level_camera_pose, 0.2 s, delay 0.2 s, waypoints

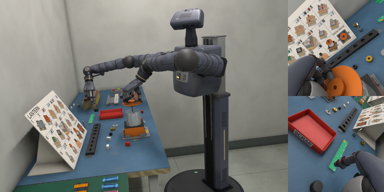R -403 471 1750, 0 100 0, 17 0 -99, 96, tips 15 -10 124, 23 99 126, 6 103 125, -10 40 66, -22 39 59. L -100 380 1281, -3 100 -1, 100 3 9, 19, tips 17 -23 107, 17 -69 108, 6 -45 63, -10 -43 56, -22 -42 51. Base. Camera 555, -2 26 97, 100 9 0
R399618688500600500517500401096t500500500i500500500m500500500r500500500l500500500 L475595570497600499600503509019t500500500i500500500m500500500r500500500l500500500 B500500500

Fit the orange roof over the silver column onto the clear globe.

R399618687500600500517500401095t500501501i500504499r500500499 L475597571497600500600503509003t500494498i501507497l501501501
